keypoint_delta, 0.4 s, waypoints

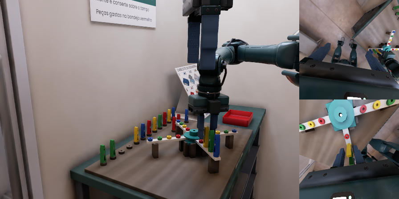R 173 270 683, -1 100 0, 98 1 22, 28. L 82 24 397, 0 100 0, 1 0 100, 110. Base. Camera 387, 0 23 97, 100 1 0

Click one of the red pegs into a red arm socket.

R498452505500500501501500499 L500500500 B500500500
